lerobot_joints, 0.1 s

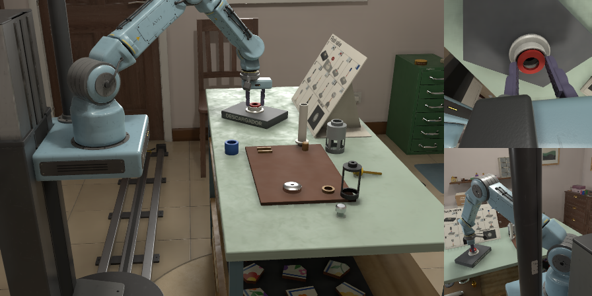R joints -41 52 -9 86 -3 50 -75, 536 343 63, 0 0 -100, 100 0 0, 41. Torso joints 537. Base. Camera 328 -1369 612, 6 92 -39, 100 -7 -1
{"j1.pos": -41.1, "j2.pos": 52.1, "j3.pos": -8.7, "j4.pos": 86.1, "j5.pos": -3.1, "j6.pos": 49.8, "j7.pos": -75.0, "grip.pos": 56, "t1.pos": 537.3, "forward.pos": 0.0, "left.pos": 0.0, "turn_left.pos": 0.0}

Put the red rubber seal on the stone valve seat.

{"j1.pos": -41.2, "j2.pos": 52.2, "j3.pos": -8.7, "j4.pos": 86.0, "j5.pos": -3.1, "j6.pos": 49.9, "j7.pos": -74.9, "grip.pos": 56, "t1.pos": 537.3, "forward.pos": 0.0, "left.pos": 0.0, "turn_left.pos": 0.0}
